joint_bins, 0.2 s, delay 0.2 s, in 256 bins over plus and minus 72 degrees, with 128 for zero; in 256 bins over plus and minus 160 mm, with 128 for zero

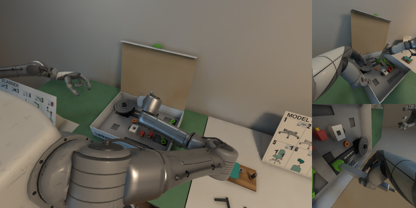R joints 42 47 -71 117 13 -48 -18, 626 -92 996, 76 -15 -63, 1 97 -22, 9, tips 16 34 133, 18 69 135, 7 48 68, -11 47 60. L joints 11 78 -27 126 97 -31 29, 497 260 1077, -20 -70 -68, -96 28 0, 50, tips 13 -18 134, 25 -84 135, 7 -84 135, -11 -43 72. Torso joints 874. Base. Camera 19 -368 1678, 65 26 -72, 39 -92 2

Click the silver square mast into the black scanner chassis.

127 128 128 127 127 129 128 0 128 128 128 128 128 128 128 128 128 128 128 128 128 128 128 128 128 128 128 121 128 128 128 128 128 128 128 128 128 128 128 128 128 128 128 128
